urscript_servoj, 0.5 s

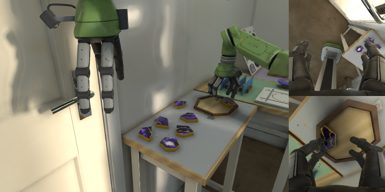R joints 49 -3 40 68 132 132 54, 366 -520 54, 1 0 -100, 87 49 1, 62, tips 18 -39 147, 18 39 147, -18 40 147, -18 -40 147. L joints -14 45 50 15 125 142 -117, 646 51 293, 0 0 -100, 24 -97 0, 126, tips 18 74 147, 18 -74 147, -18 -74 147, -18 74 147. Torso joints 756. Base. Camera 481 375 432, 25 -88 -41, -97 -26 -2
servoj([0.8505, -0.0472, 0.7012, 1.1792, 2.3065, 2.3003, 0.9411]) # right
rq_move(129) # right
set_thumb([0.018, -0.039, 0.147]) # right
set_index([0.018, 0.039, 0.147]) # right
set_middle([-0.018, 0.040, 0.147]) # right
set_ring([-0.018, -0.040, 0.147]) # right
servoj([-0.2498, 0.7861, 0.8763, 0.2584, 2.1757, 2.4832, -2.0474]) # left
rq_move(0) # left
set_thumb([0.018, 0.074, 0.147]) # left
set_index([0.018, -0.074, 0.147]) # left
set_middle([-0.018, -0.074, 0.147]) # left
set_ring([-0.018, 0.074, 0.147]) # left
set_torso([0.756])
set_base([0.000, 0.000, 0.0000])

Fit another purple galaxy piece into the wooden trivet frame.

servoj([0.6528, 0.2020, 0.5760, 0.9710, 2.4207, 2.1220, 0.6884]) # right
rq_move(128) # right
set_middle([-0.018, 0.039, 0.147]) # right
servoj([-0.2499, 0.7836, 0.8802, 0.2582, 2.1746, 2.4848, -2.0485]) # left
set_base([0.000, 0.000, -0.0003])
